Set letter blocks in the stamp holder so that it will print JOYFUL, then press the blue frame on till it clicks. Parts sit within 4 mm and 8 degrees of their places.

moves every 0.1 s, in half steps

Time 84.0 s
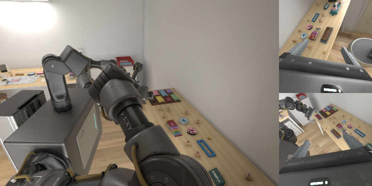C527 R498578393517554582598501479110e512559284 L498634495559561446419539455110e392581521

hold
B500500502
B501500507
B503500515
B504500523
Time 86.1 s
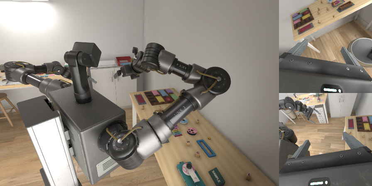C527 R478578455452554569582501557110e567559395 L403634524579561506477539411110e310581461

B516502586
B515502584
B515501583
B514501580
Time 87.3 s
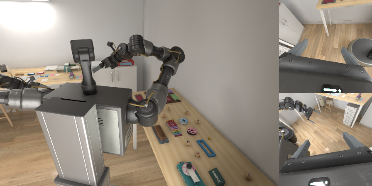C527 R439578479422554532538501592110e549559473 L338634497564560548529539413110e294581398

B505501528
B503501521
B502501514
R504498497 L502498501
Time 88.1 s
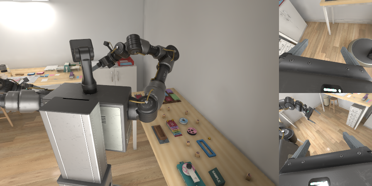C527 R434578480420554526532501595110e544559482 L332634492560561552535539415110e294581390

hold
R500496500 L500498500 B500500500
R503488499e501490498 L500488500e500490500
R503476499e502476501 L500476500e500476500
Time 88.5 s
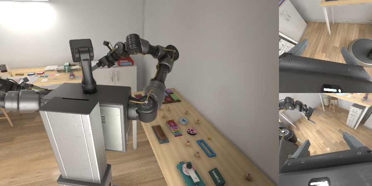C527 R434577480420554526532501595110e544559481 L332634492560561552535539415110e294580390

R503464499e502462501 L500462500e500460500
R500452500e500452500 L501452498e500452500
R500442500e499446497 L500442500e501448498
R500438500e499444497 L500438500e501448498
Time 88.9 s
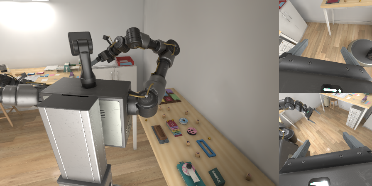C527 R434569481420554526532501595110e544550481 L332625492560561552535539415110e295572390

R501444498e499448497 L500444500e500448500
R500450500e500452500 L501450498e500452500
R500454500e500452500 L501454498e500452500
R500452500e500452500 L502452501e500452500
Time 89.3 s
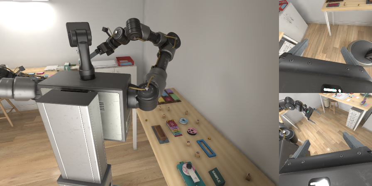C527 R434558480420554526532501595110e544540481 L332615492560561552535539415110e295562390

R500456500e500454500 L500456500e500454500
R500454500e500454500 L500454500e500454500
R500454500e500454500 L500452500e500454500
R501452498e500454500 L500452500e500454500
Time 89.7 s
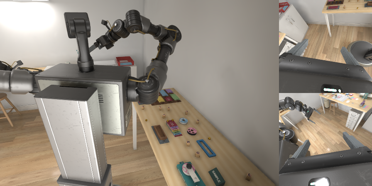C527 R434550481420554526532501595110e544531481 L332606492560561552535539415110e295554390

R501454498e500454500 L500454500e500454500
R500454500e500454500 L501454498e500454500
R500456500e500454500 L500454500e500454500
R502456501e500456500 L502456501e500454500
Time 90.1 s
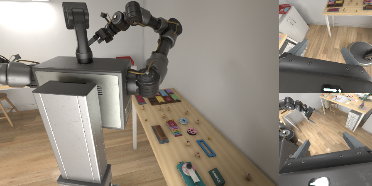C527 R434541480420554526532501595110e544523481 L332597492560561552535539415110e295545390

R502456501e500458500 L502458501e499456502
R502460501e501460503 L503462499e499458502
R500470500e500464504 L500470500e497462501
L500484500
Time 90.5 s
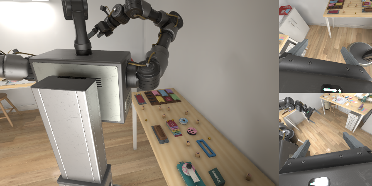C527 R434533481420554527532501595110e544515481 L332590492560561552535539415110e295537390

hold
R500500500
L500498500
hold
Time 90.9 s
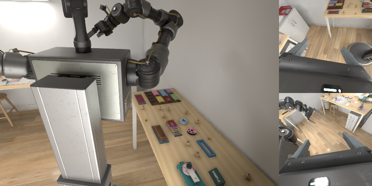C527 R434533481420554526532501595110e544514482 L332589492560561552535539415110e294536391

hold
R511508501500500500460
R522522505499500497460
R540544510498502495460
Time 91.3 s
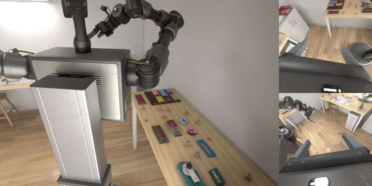C527 R435535481421555526532500595099e545516482 L332589492560560552535539415110e294536390

R557562516497502489460
R576582519494506477460
R587596523491508461466
R592602523488512446500e518462469
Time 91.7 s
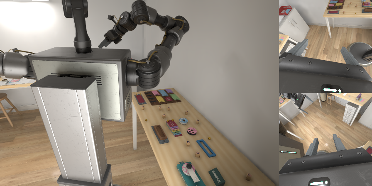C527 R448549484430566527535499594042e553521480 L332589492560561552535539415110e294536390

R592606523486516436500e500424457
R593604524488520433500e478402452
R596606523490522434500e459412463
R596604523491522443500e456436477
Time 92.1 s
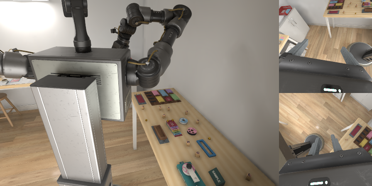C527 R468572489471592526545489589036e549504472 L332589492560560552535539415110e294536390

R598606524493520453500e465468493
R602608526493518467500e487496502
R600606525491518477500e515528515
R600604525493516487500e539556520
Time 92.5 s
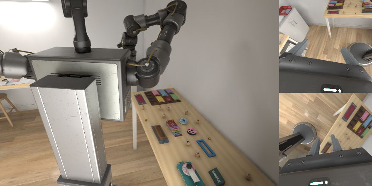C527 R484590494492597524551483584036e548505473 L332589492560560552535539415110e294536390

R598606524497516494500e554578522
R598608524500516496500e564590515
R596608523504516497500e570604509
R596606523507514499500
